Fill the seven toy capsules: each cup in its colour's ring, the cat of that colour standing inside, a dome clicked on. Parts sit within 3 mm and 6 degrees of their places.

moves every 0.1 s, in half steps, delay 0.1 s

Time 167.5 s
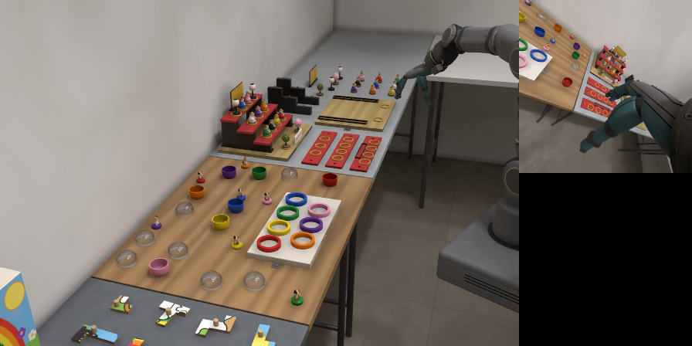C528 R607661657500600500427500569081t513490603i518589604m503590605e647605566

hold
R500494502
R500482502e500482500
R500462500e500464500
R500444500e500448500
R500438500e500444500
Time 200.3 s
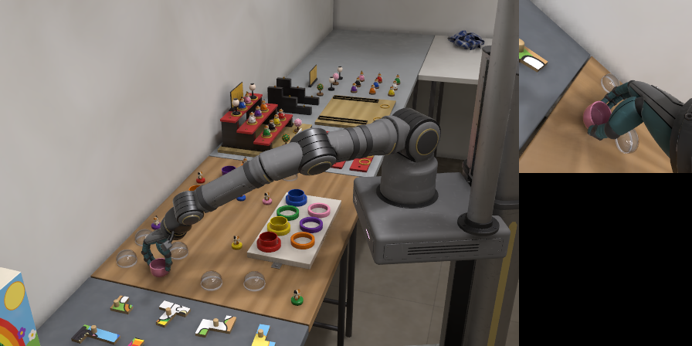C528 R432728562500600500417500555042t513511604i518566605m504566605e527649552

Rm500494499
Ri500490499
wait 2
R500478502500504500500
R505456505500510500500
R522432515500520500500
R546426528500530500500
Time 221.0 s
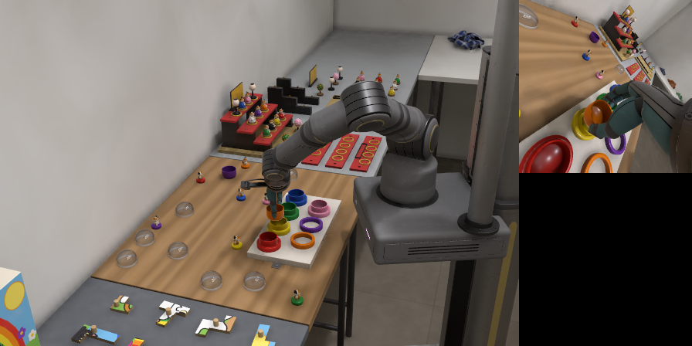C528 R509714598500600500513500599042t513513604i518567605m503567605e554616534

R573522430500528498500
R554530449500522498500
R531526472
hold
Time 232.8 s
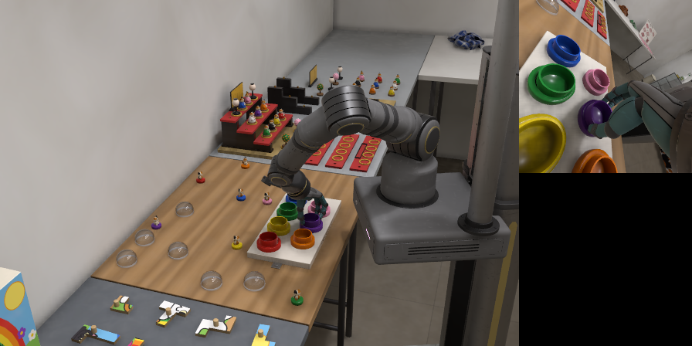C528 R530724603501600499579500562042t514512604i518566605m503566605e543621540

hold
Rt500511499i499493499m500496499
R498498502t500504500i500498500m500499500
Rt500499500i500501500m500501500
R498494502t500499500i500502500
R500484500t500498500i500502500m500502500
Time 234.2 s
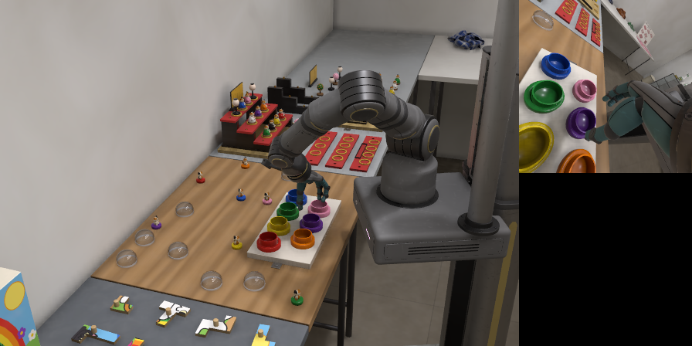C528 R531711603500600500579500562060t513503605i518576606m503576605e551612540

hold
B501499500
B507493500
R498500502 B517483500
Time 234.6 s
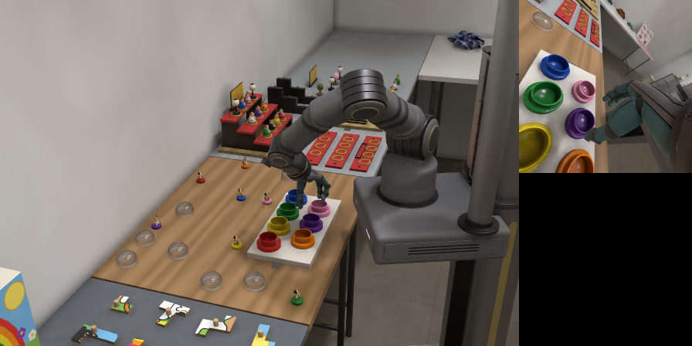C528 R531710603500600500579500562061t513503605i518576606m503576605e551612540

B528472501
B534467501
B532469501
B522478500
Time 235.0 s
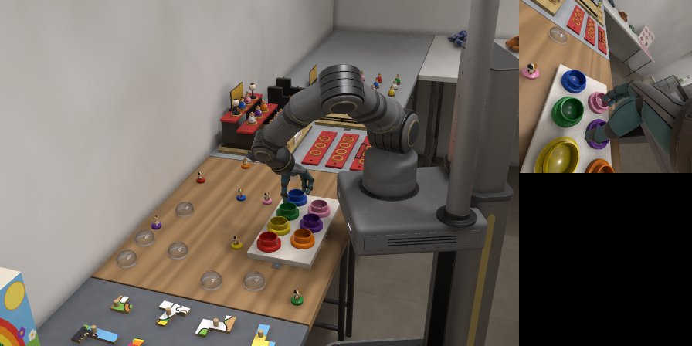C528 R519710614500600500579500562061t513503605i518576606m503576605e541612549

hold
hold
hold
hold
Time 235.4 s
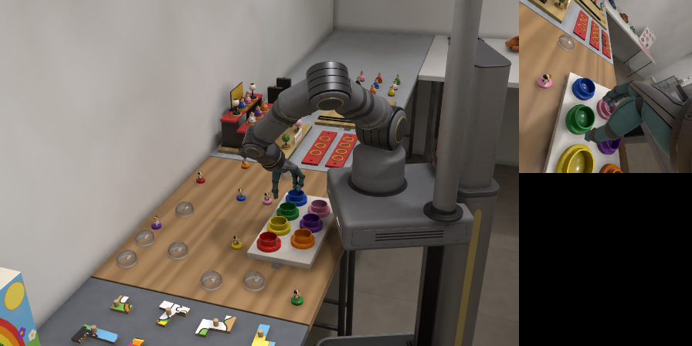C528 R515710617500600500579500562061t513503605i518576606m503576605e536612554

hold
hold
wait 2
Rt500498500i499503500m500493499
Rt500494500i497508500m501475489
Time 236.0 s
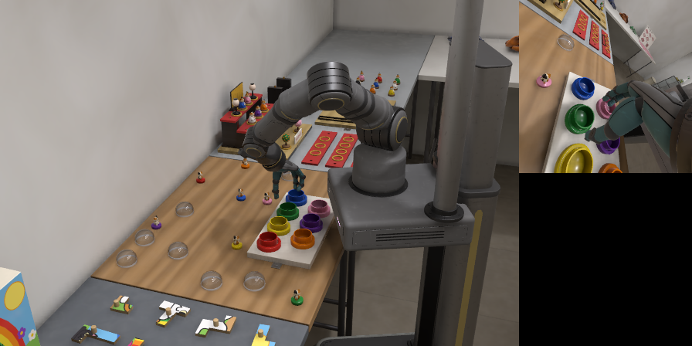C528 R515710617500600500579500562061t513503605i518576606m503576605e536612554

Rt500490499i496511499m501465473
Rt500489498i496510498m502470463
hold
hold
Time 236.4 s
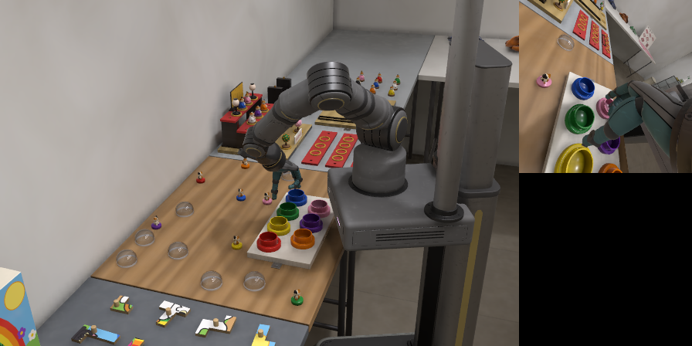C528 R515710617500600500579500562058t513494604i514587605m504541580e536612554

Rt500498500m500498494
Rm500500496
hold
R500496502500498500500t500509501i499496501m500501498
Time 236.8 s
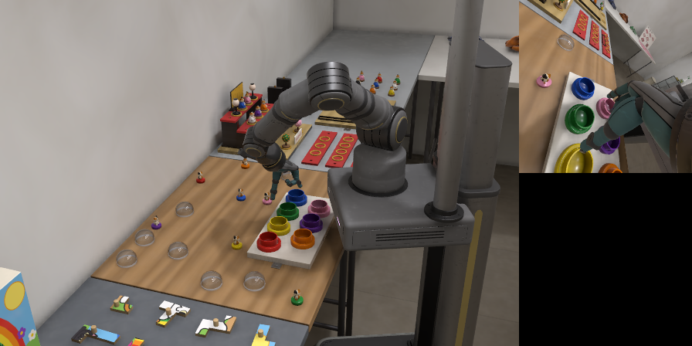C528 R515710617500600500579500562061t513489603i513589604m505536564e536612554

R500486502500490500500t500512501i499491501
R498470500500482500500t500512501i500489501
R496454501500470500500t500513500i500487500
R494442501500464500500t500513500i500487500
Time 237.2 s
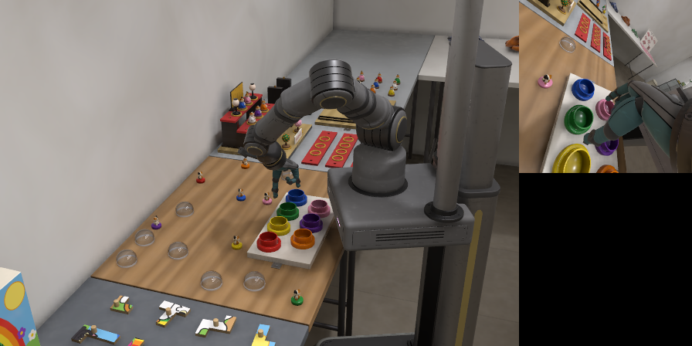C528 R515709617500600500577500564049t513498604i512582605m505537563e538611554

R490434501500456500500t500512500i500487500
R486430502500454500500t500503500i500495500
R478428501500452500500t500504500i500496500m500500499
R472430502500452498500t500499500i500497500m500499500
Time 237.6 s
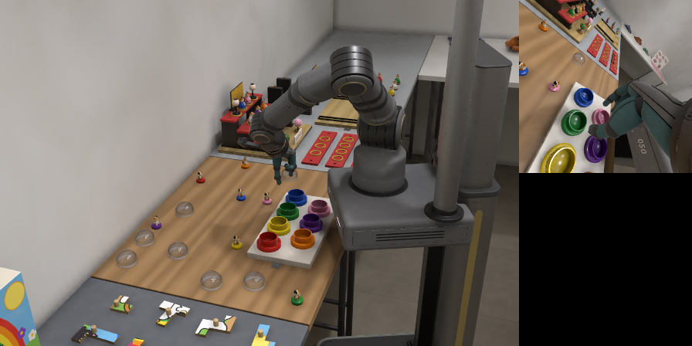C528 R514697617500600500558500581027t513512604i513566605m505537562e549603554

R462436501500452498500t500503500i500495500
R452444500500450500500t500504500
R441454500500450500500
R434464501500450500500t500504500i500496500m500501500
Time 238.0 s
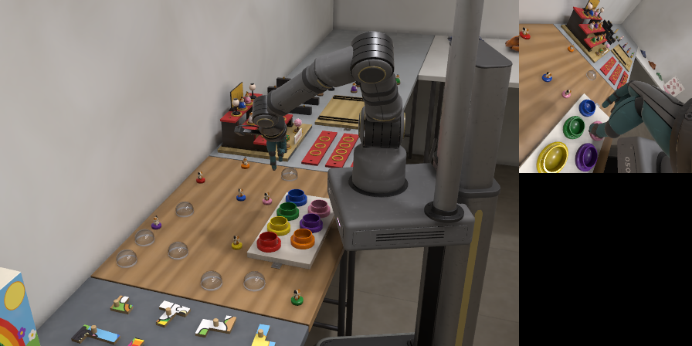C528 R508686617500600500533500594022t513514605i513562605m505536562e559598557

R427476499500452500500t500499500i500499500
R425488500500452500500t500503500i500497500
R423496500500452502500t500501500i500501500
R421498500500450502500t500501500
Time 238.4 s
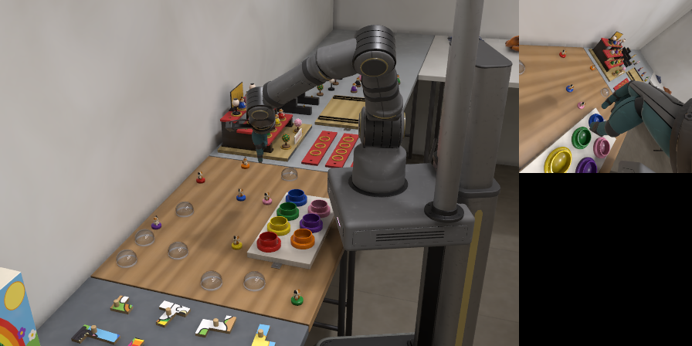C528 R497681617501600500505500600019t513517605i513560605m505537562e559596560

R421500500500450502500
R423500500500450500500
R423500500500452500500
R423500500500452500500
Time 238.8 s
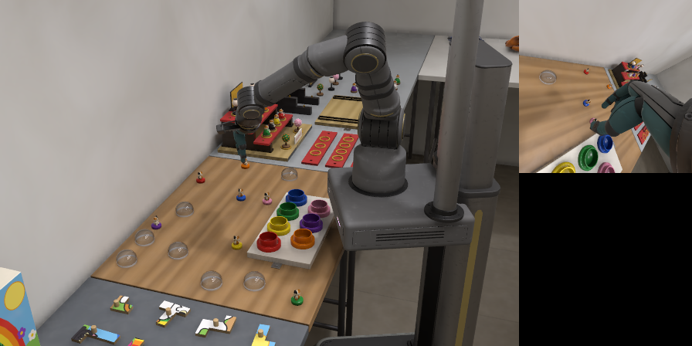C528 R484681617500600500476500597019t513518605i513561605m505537562e554595564

R423500500500452502500
R423500500498450502500
R423498500498450502500
R421498500498452500500
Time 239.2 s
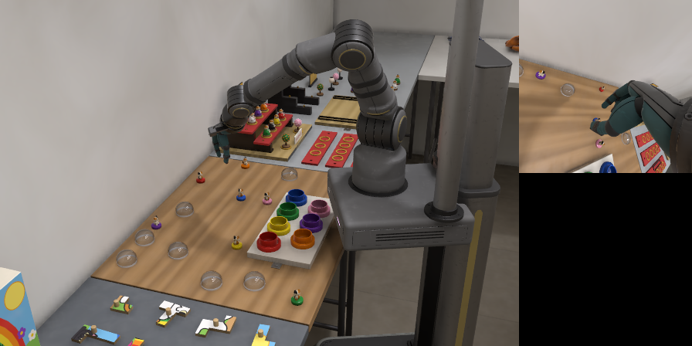C528 R471681616501600500450500586019t513518605i513561605m505537562e549595569

R421498500500452500500
R423500500500452502500
R424500502500450502500
R432500501498456502500
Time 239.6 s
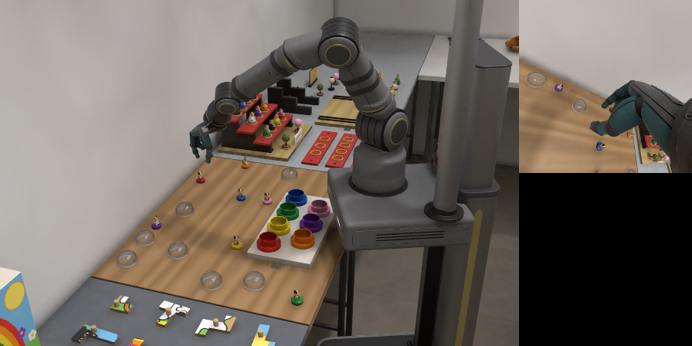C528 R458681616501600500427500569019t513518605i513561605m505537562e542596576

R454498502498470502500
hold
hold
R500500500
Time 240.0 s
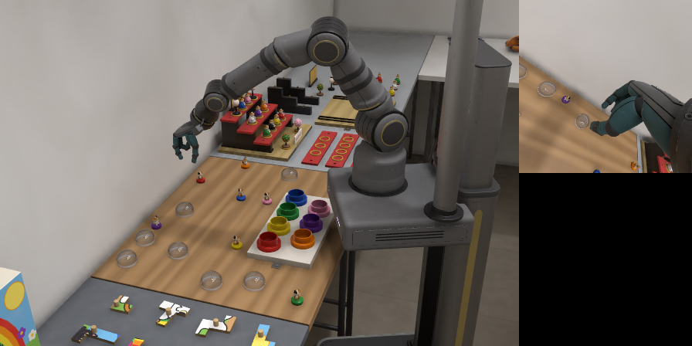C528 R449681616500600500415500553019t513518605i513561605m505537562e538597584

hold
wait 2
R500500500500500498500
R500502500
hold
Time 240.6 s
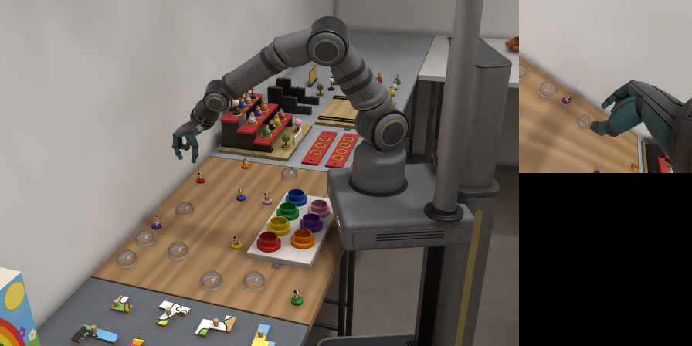C528 R449681616500600500415500553019t513518605i513561605m505537562e538597584

hold
hold
R476498501500484502500
R450498501502466502500
R430502501502454500500
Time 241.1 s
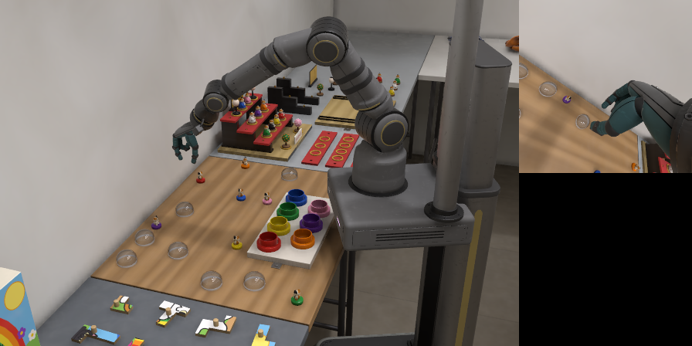C528 R448682616500600500414500551019t513518605i513561605m505537562e537597584

R425510500500450500500
R427524499500450500500
R432538501498450500500
R437556500498450500500
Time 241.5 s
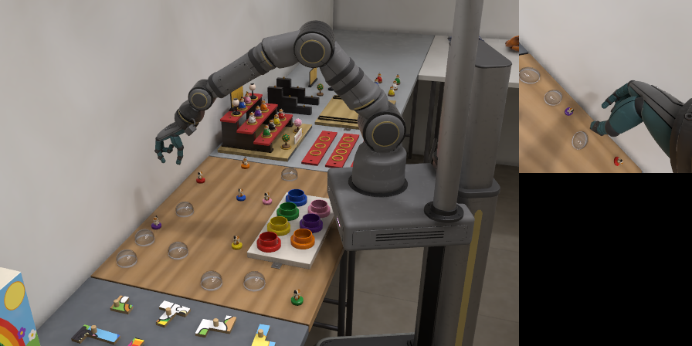C528 R436683616501600501403500526019t513518605i513561605m505537562e530602595

R446572501498450500500
R456584500498450502500
R466590500500452502500
R476594499498452502500
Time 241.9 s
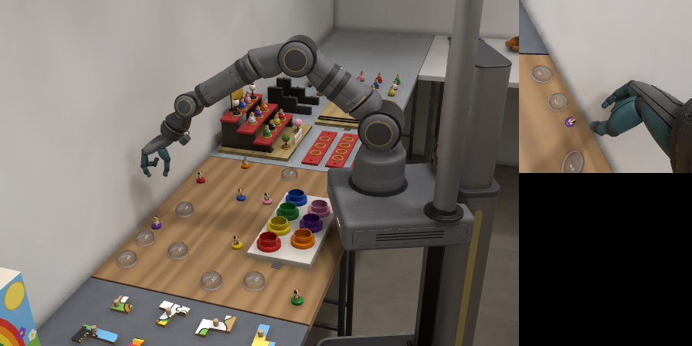C528 R426694616501600501400501497019t513518605i513561605m505537562e522613607

R484596500498452502500
R488594502498452502500
R492588501500456502500
R496574501500462500500
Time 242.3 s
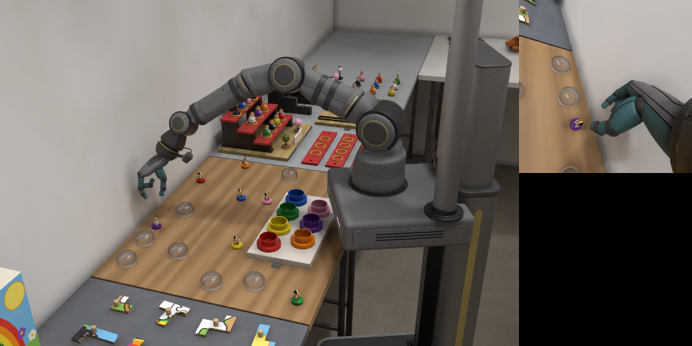C528 R423710615500600500405500470019t513518605i513561605m505537562e517629617

R498560500500470500500
R500538500500480500500
hold
hold
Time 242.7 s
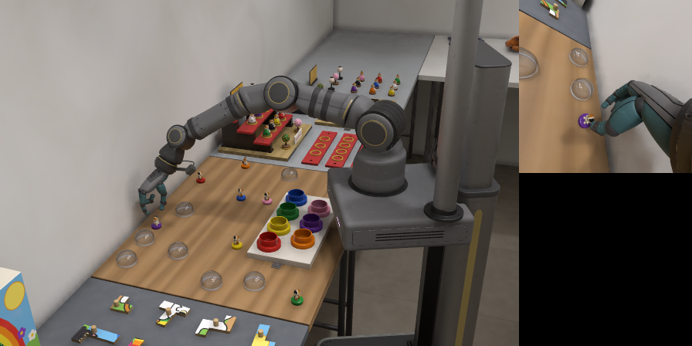C528 R422721616500600500412500452019t513518605i513561605m505537562e514642620

hold
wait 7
R500496500
hold
hold
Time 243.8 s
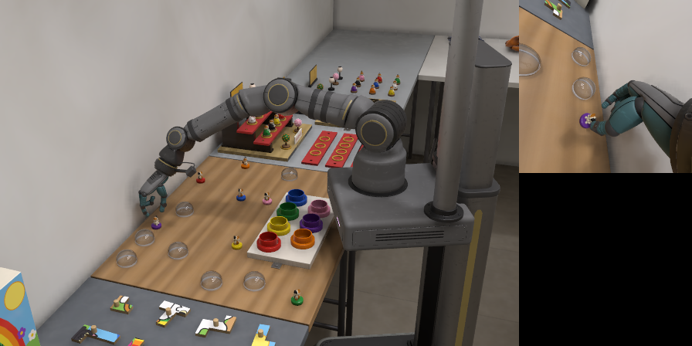C528 R422722615500600500413500451019t513518605i513561605m505537562e514643620

hold
R500516500t500503500i500498500
R500530502t500509500i500492500
R500536502t500512500i500488500
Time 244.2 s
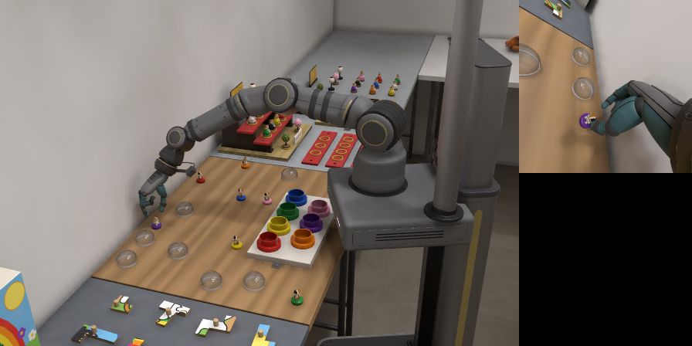C528 R422722615500600500413500451017t513519605i513560605m505537562e514643620

R500528502t500505500i500494500
R500516500t500504499i500497499m500500499
R500508500t500502500i500497500m500499500
Rt500501500i500498500
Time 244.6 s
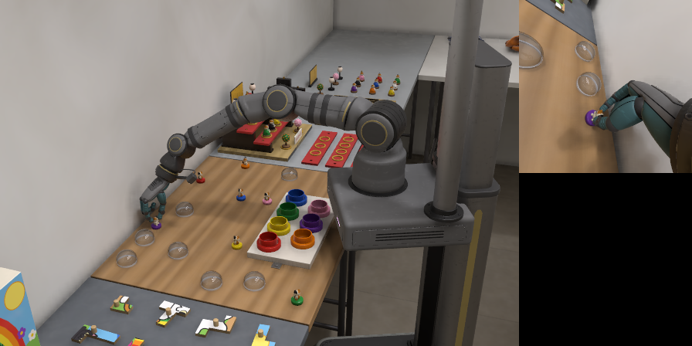C528 R422727616500600500413500451005t513527604i513552605m505537562e514647620

Rt500502499i500497499m500500499
Rt500504499i501496499m500500498
hold
Rm500500498
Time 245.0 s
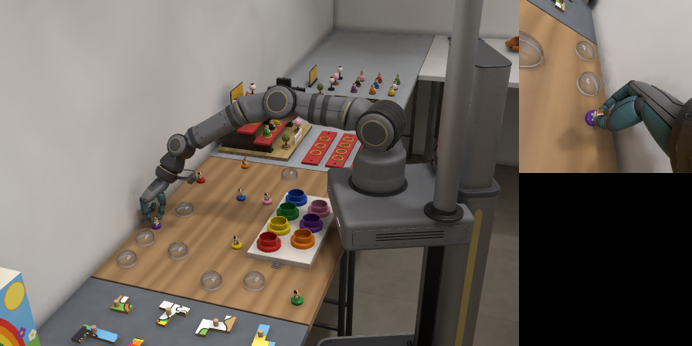C528 R422727616500600500413500451003t513528604i513551605m505536561e514647620

Rm500500498
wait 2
R500484500
R500466500
R500440500
R500426500
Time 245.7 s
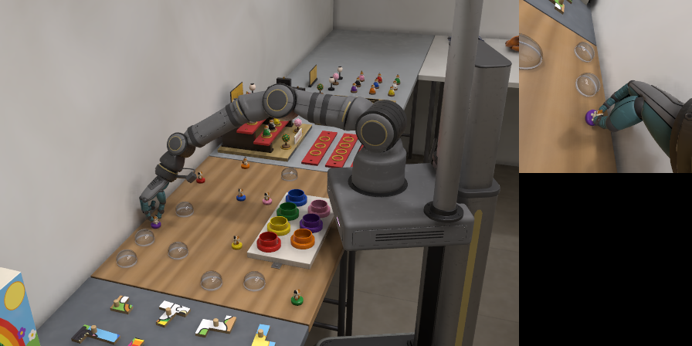C528 R422725616500600500413500451003t513528604i513551606m505537559e514645620

R500416500
R500418500
R500430500
R500446500
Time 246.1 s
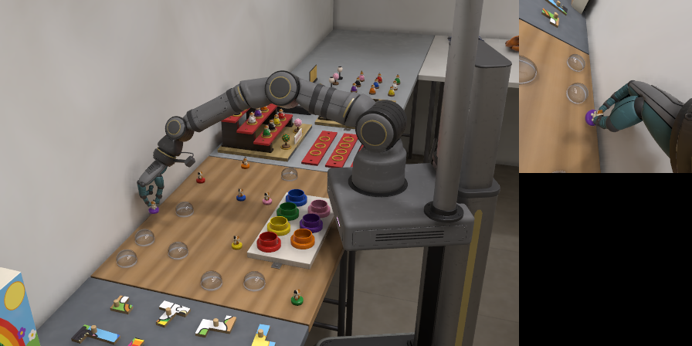C528 R422714616500600500413500451003t513528604i513551606m505537559e515636620

R500468500
hold
hold
hold
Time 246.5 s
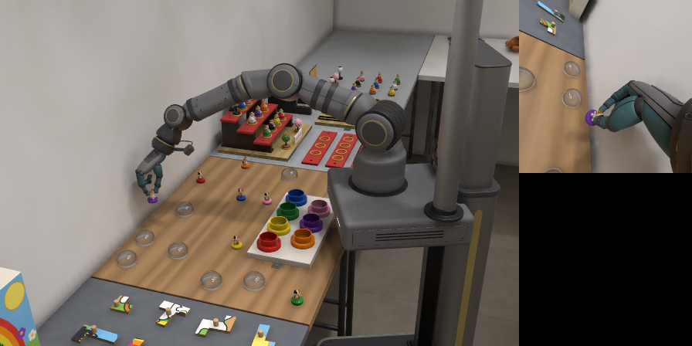C528 R422705616500600500413500451003t513528604i513551606m505537559e516633620

B499500500
B493500500
B486500500
B483500500
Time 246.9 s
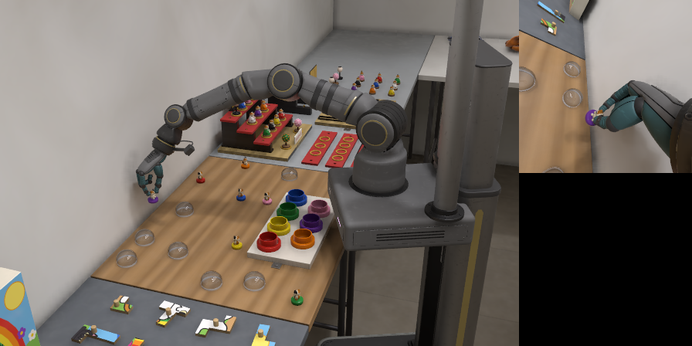C528 R423706616500600500413500451003t513528604i513551606m505537559e517633620

R504496501t501503499
hold
hold
hold
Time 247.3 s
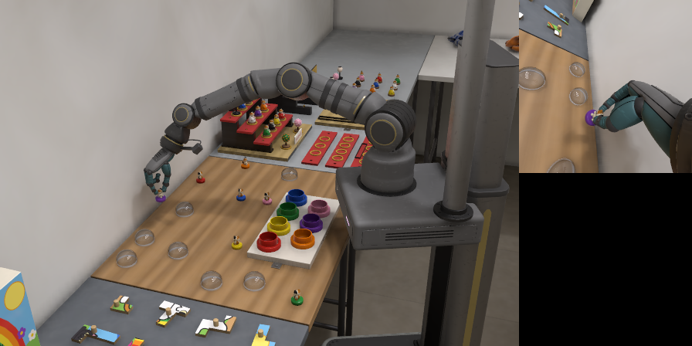C528 R427705616500600500413500451003t513528604i514550605m505537559e522632620

hold
hold
hold
R500490500500504500500
R500480500500510500500
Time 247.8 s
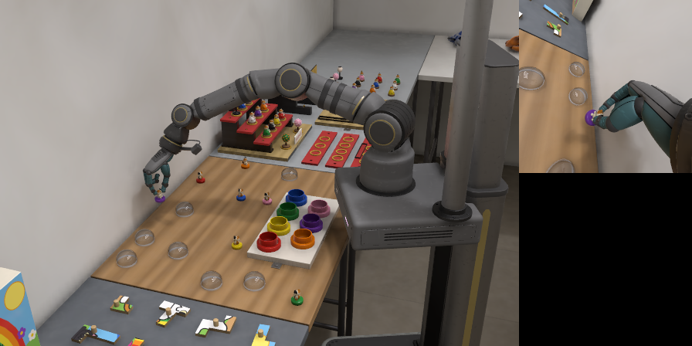C528 R427705616500600500413500451004t513528604i514550605m505537559e522632620

R500480500500522500500
R500488500500532500500
R500494500500542500500
R500496500500546500500
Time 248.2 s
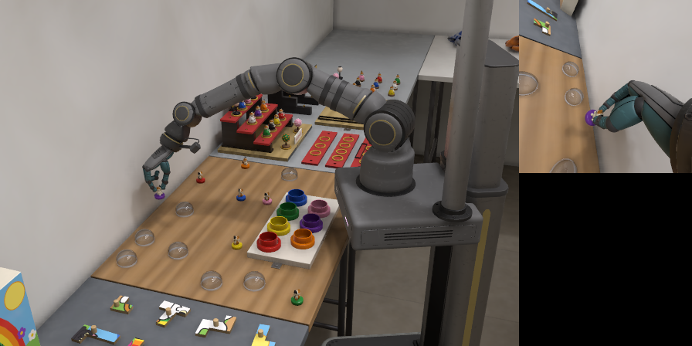C528 R427703616500600500407500462004t513528604i514550605m505537559e522628619

R502496500500550500500
R502498500500550500500
R502498500500550500500
R502496502500548500500
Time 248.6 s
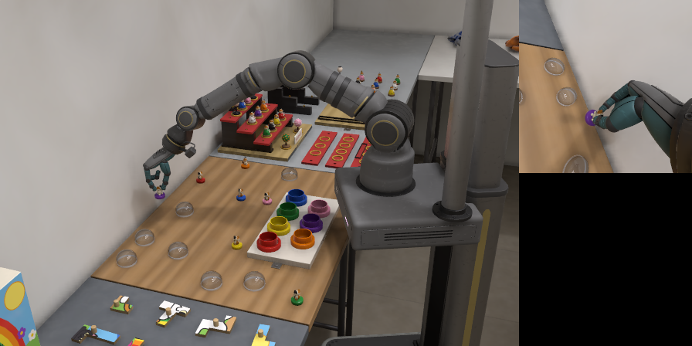C528 R427703616500600500401500490004t513528604i514550605m505537559e523622612

R516492498500548500500
R534486496500548500500
R559484492502550500500
R578486492502550500500
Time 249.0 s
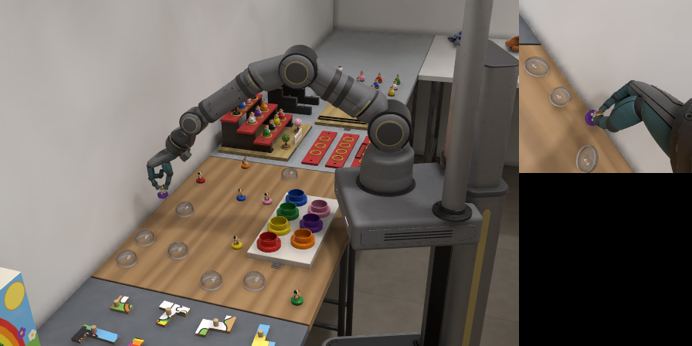C528 R431701615500600500402500518004t513528604i514550605m505537559e523617602

R589490490502550500500
R593494490500550500500
R595498489500550500500
R595500489500550498500
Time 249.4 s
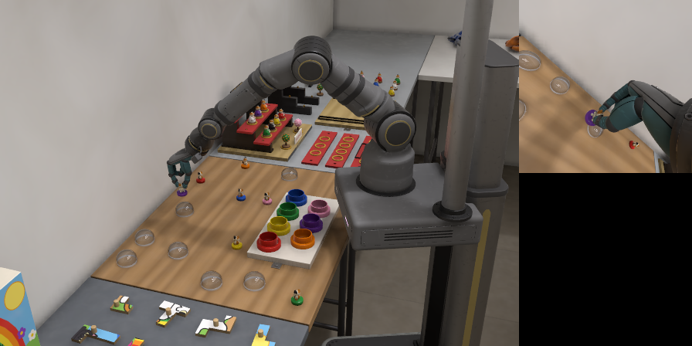C528 R445700614499600500411500546004t513527604i514550605m505537559e529608586

R595500489500550498500
R595500489502550498500
R595500489502550498500
R595500487502548498500
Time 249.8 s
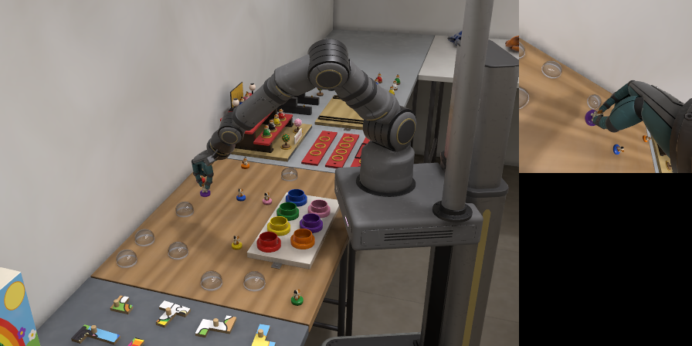C528 R461700612499600500428500569004t513528604i514550605m505537559e537605569

R593498490500548498500
R593500490500550498500
R593500490502550498500
R595502487502550498500
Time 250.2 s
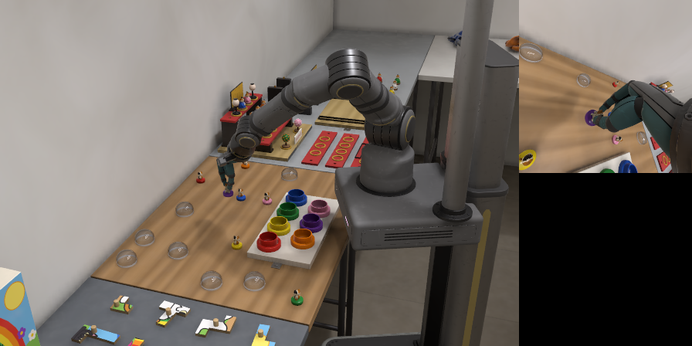C528 R477700610499600499450500587004t513528604i514550605m505537559e546607556

R595500487502548498500
R595500489500550498500
R593500490500550498500
R593502490500550498500
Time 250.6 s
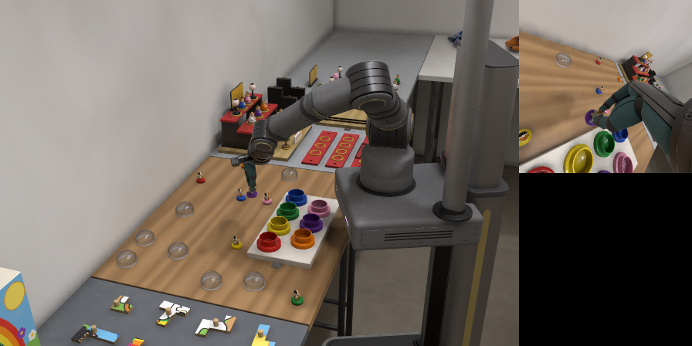C528 R493700608499600500477500597004t513528604i514550605m505537559e555610546

R593502490500548498500
R593502490500548498500
R593502490500548498500
R593506490502550498500
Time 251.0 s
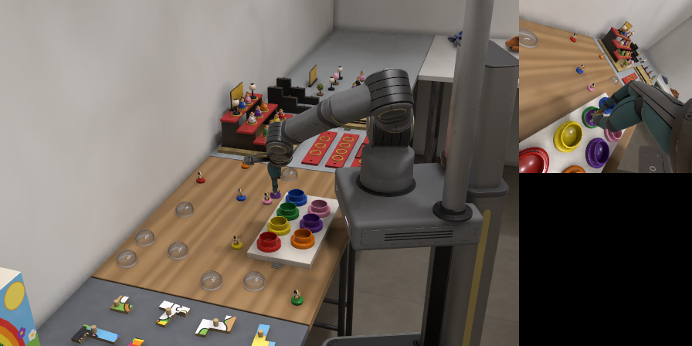C528 R509700606499600500506500600004t513528604i514550605m505537559e564612541

R591516490500550498500
R586528491500550498500
R574544492500548498500
R558554494500544498500
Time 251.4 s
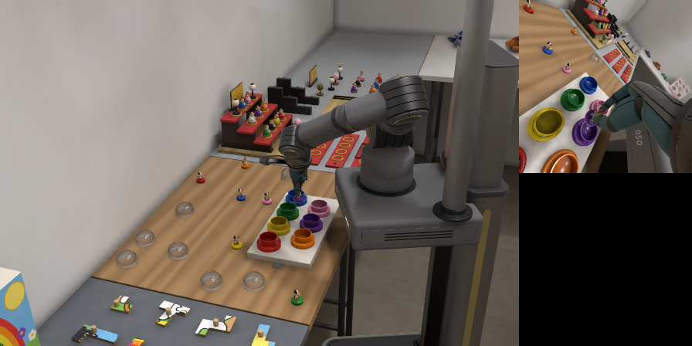C528 R524703604499600500534500594004t513528604i514550605m505537559e571615538

R538558497500538498500
R522554499498530498500
R508536501498518498500
R502518502
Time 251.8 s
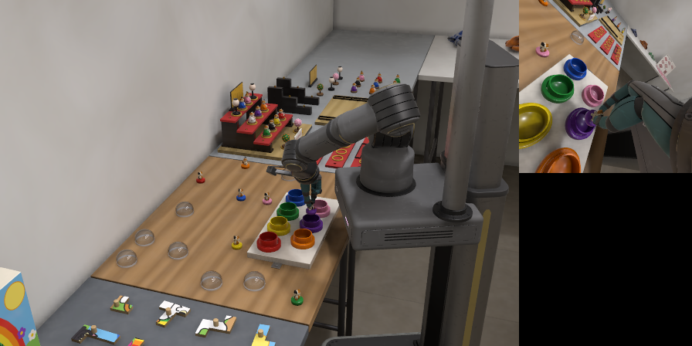C528 R531712603500600500554500584004t513528604i514550605m505537559e566619536

R500504502500502500500
hold
hold
hold
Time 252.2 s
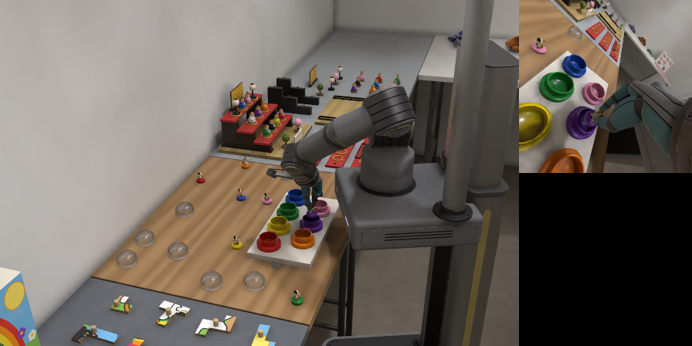C528 R531714603500600500555500583004t513528604i514550605m505537559e564620536

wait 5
R496500503
hold
hold
hold
hold
R498520500
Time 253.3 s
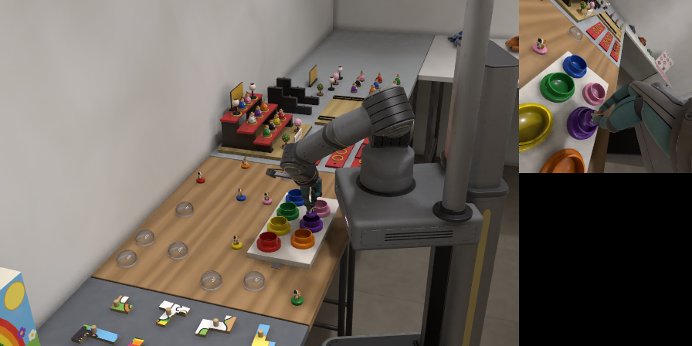C528 R531714603500600500555500583004t513528604i514550605m505537559e564620536

R498538500
R496546501
R496540501
R498524500
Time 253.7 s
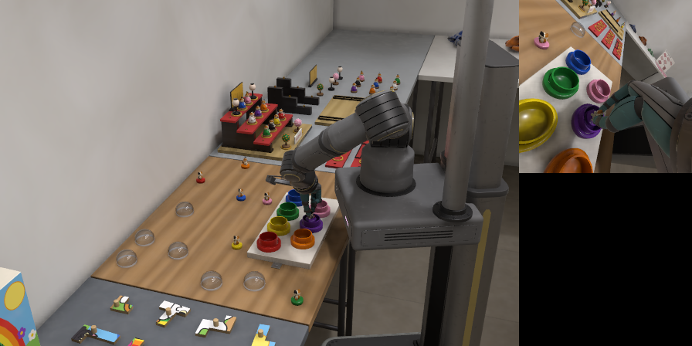C528 R531719603500600500555500583004t513528604i514550605m505537559e560622536

R500512502
hold
hold
hold
Ri500497499
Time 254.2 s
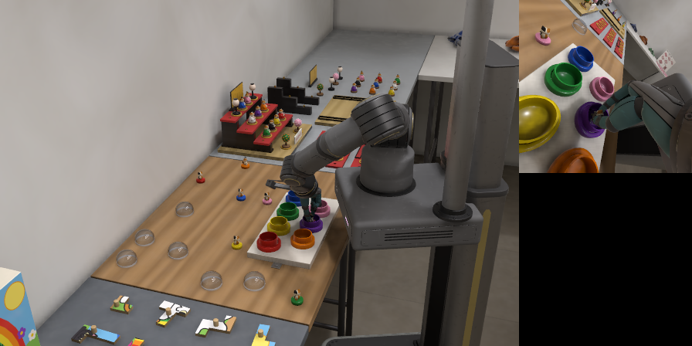C528 R531722603500600500555500583004t513528604i514550605m505537559e558624535

Rt500501500i500499500
R498498500t500499500i500501500
R498496502t500498500i500502500
R498492502t500498500i500502500
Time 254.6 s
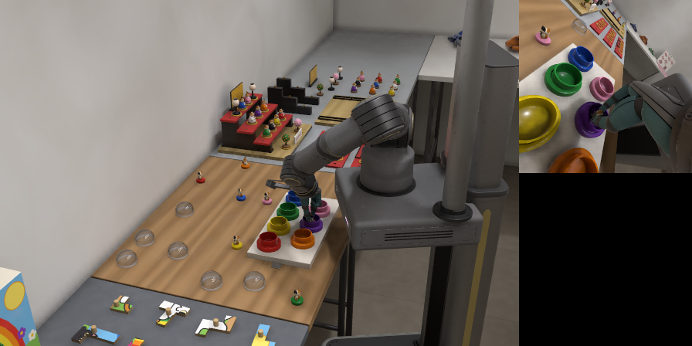C528 R531721603500600500555500583005t513527605i513551606m505537559e558624535

R500490502t500497500i500503500
Rt500499500m500500501
Rt500499500m500500502
Ri499501500
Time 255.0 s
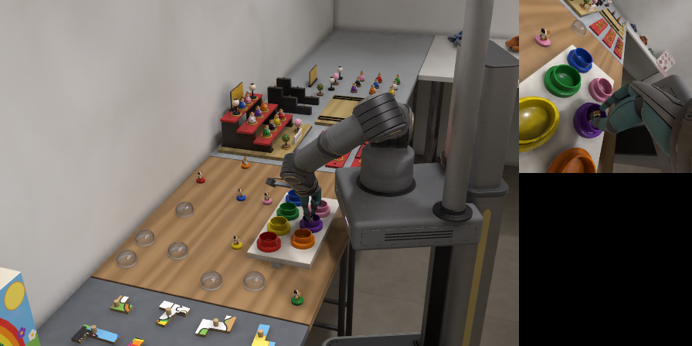C528 R531720603500600500555500583008t513524605i513554606m505537559e559623536

Rm500500502
hold
R498496502t500498500i500502500
R496482501498498500500t500493500i500507500m500500501
R490466499498494500500i500506500
R471464494500482500500
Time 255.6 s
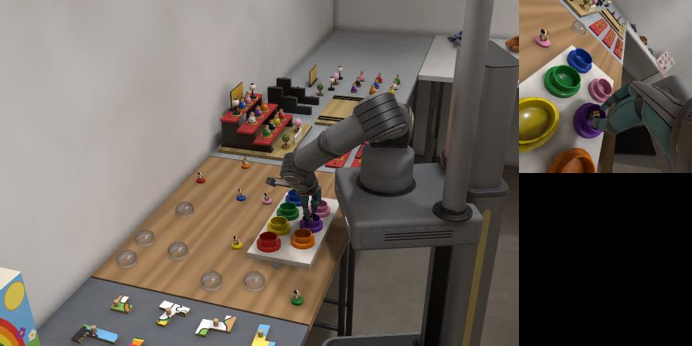C528 R531719603500600500555500583012t513522605i513557606m505536562e560623536

R450472486500472500500
R429482481500462500500
R418490476500458500500
R414494477500454500500
